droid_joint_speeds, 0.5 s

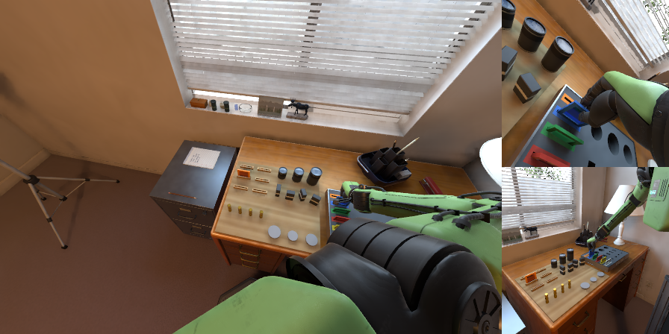R joints -49 70 95 -39 95, 257 -579 100, -9 -17 -98, 77 -64 4, 0, tips 14 39 124, 23 53 125, 6 54 125, -10 43 55. Torso joints 824. Base. Head -28 52. Camera 116 -36 812, 54 -29 -79, -47 -88 0

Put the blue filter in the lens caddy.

[0.13, -0.16, -0.08, 0.03, -0.20, 1.00, 0.000, 0.000, 0.000, 0.000, 0.000, 0.000, 0.000, 0.000, 0.000, 0.000, 0.000, 0.000, 0.000, 0.000, 0.000, 0.000, 0.00, 0.00]
